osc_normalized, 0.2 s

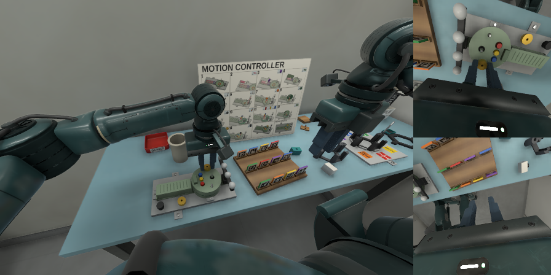R 251 -369 174, -1 -1 -100, -10 -99 1, 28. L 369 -118 70, 0 0 -100, 10 100 0, 20. Base. Head -19 40. Camera 110 -27 412, 72 -25 -64, -32 -95 0

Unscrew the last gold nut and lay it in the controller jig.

[0.000, 0.000, 0.000, 0.000, 0.000, 0.000, 0.49, 0.001, 0.002, 0.001, 0.001, 0.000, 0.643, 0.99, 0.000, 0.000, 0.000, 0.000, 0.000]
